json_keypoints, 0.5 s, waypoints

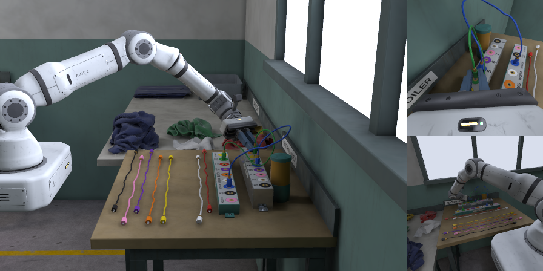R 741 191 963, 43 -77 -48, -87 -50 2, 13. Camera 532 -1305 1420, 3 96 -27, 100 -3 0
{"arm": {"points": [689.9, 283.1, 1020.6, 755.4, 199.3, 962.6, 726.8, 183.0, 963.3]}}

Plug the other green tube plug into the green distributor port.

{"arm": {"points": [690.3, 282.0, 1012.3, 750.7, 195.3, 954.6, 733.2, 185.5, 954.6]}}
